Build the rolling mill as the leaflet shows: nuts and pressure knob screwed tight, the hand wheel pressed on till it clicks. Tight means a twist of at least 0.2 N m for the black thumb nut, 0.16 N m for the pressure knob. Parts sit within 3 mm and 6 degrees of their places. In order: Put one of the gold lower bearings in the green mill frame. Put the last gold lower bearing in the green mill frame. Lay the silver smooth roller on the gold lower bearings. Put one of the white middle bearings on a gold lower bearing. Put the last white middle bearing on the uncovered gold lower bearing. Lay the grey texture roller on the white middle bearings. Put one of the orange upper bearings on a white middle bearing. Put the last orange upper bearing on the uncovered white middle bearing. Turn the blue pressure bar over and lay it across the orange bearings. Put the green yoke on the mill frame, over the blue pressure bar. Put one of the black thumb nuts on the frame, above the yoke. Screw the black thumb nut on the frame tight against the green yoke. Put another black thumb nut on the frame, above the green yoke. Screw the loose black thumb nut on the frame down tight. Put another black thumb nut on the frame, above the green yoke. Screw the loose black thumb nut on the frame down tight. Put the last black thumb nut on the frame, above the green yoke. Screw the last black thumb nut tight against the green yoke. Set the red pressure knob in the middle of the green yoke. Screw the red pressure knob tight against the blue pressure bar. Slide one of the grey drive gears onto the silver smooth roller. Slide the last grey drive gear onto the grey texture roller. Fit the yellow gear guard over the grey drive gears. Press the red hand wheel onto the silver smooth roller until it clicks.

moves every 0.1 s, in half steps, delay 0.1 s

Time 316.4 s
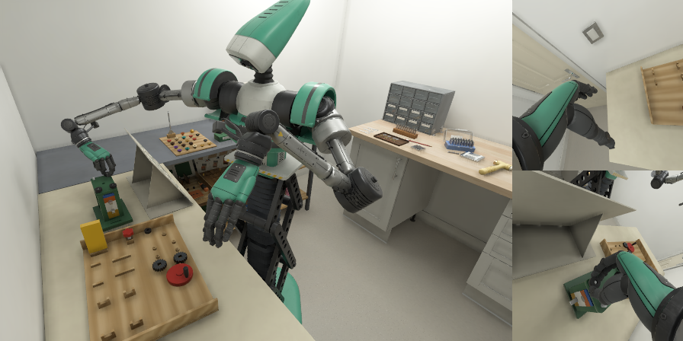C529 R347648516500600500596500472017t516532624i524563625m506563625r490540563l479540557e390579560 L487598377500600500556500583096t515512623i521394624m504394625r487393622l472396602e568599413

Rr500500497l500500498
R500498500500512500500
R500498500500526500500i497487496r500501497l500501498
R500498500499534502500
R501498498499536502500t504528489i497485495m500485494r500501497l500501498
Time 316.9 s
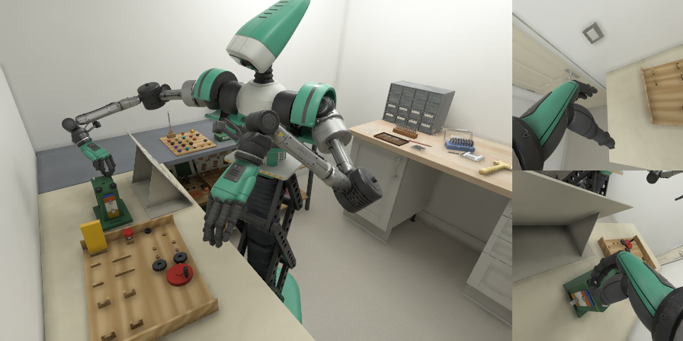C529 R347648516500600501593500464016t514531624i524562625m506563625r490541560l479540554e391579562 L487598377500600500556500583096t515512623i521394624m504394625r487393622l472396602e568599413

R501498498500536500500t506532486i497484494m500483492l500501498
R499500497500536500500t509535483i497483493m499481491r500501498
R499500497500536500500
R499498497499536502500t512535484r500501499
